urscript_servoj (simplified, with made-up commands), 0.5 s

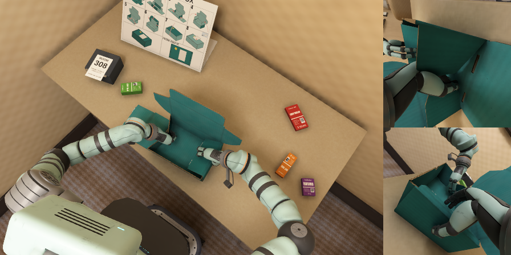R joints 73 40 -92 85 -60 32 104, 447 -10 59, 0 18 -98, -4 98 18, 55, tips 13 6 104, 18 73 105, 3 73 106. L joints 14 34 -26 107 58 -62 -54, 460 177 24, 62 15 -77, -3 99 17, 0, tips 22 -33 104, 17 -42 104, 4 -36 100. Torso joints 285. Base. Camera 175 -142 1144, 30 22 -93, 57 -82 -1
right: servoj([1.2670, 0.6933, -1.6121, 1.4749, -1.0404, 0.5591, 1.8175])
right: rq_move(82)
right: set_thumb([0.013, 0.006, 0.104])
right: set_index([0.018, 0.073, 0.105])
right: set_middle([0.003, 0.073, 0.106])
left: servoj([0.2369, 0.6004, -0.4572, 1.8630, 1.0180, -1.0875, -0.9492])
left: rq_move(255)
left: set_thumb([0.022, -0.033, 0.104])
left: set_index([0.017, -0.042, 0.104])
left: set_middle([0.004, -0.036, 0.100])
set_torso([0.285])
set_base([0.000, 0.000, 0.0000])

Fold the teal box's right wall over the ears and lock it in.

right: servoj([1.2588, 0.6435, -1.6315, 1.4177, -1.0520, 0.5736, 1.7915])
right: rq_move(132)
right: set_thumb([0.013, 0.015, 0.105])
right: set_index([0.018, 0.068, 0.105])
right: set_middle([0.003, 0.069, 0.105])
left: servoj([0.2326, 0.6002, -0.4549, 1.8570, 1.0168, -1.0721, -0.9608])
left: set_thumb([0.017, -0.059, 0.092])
left: set_index([0.016, -0.028, 0.097])
left: set_middle([0.005, -0.025, 0.092])
set_base([0.000, 0.000, 0.0001])
